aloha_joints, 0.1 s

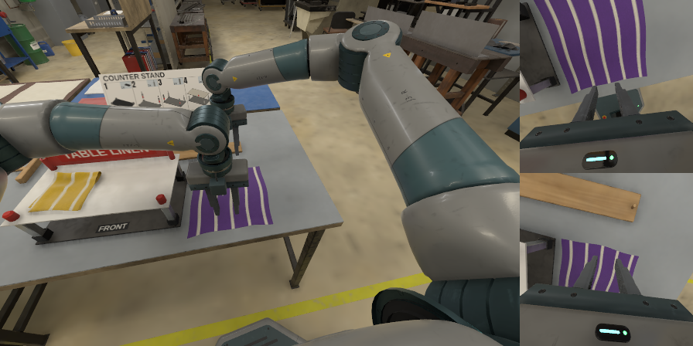R joints 104 20 -111 83 -75 75 62, 682 -94 99, 2 0 -100, -6 -100 -1, 42. L joints 95 12 -94 117 -88 85 91, 456 -38 92, 2 -1 -100, -23 -97 1, 41. Torso joints 648. Base. Camera 134 -26 555, 66 -22 -72, -31 -95 0
[1.661, 0.213, -1.641, 2.033, -1.540, 1.482, 1.582, 0.32, 1.824, 0.352, -1.945, 1.453, -1.313, 1.308, 1.082, 0.33, 0.648, 0.000, 0.000, 0.000]

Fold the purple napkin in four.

[1.649, 0.230, -1.650, 2.052, -1.539, 1.480, 1.644, 0.32, 1.802, 0.300, -1.954, 1.430, -1.302, 1.299, 1.228, 0.33, 0.648, 0.000, 0.000, 0.000]
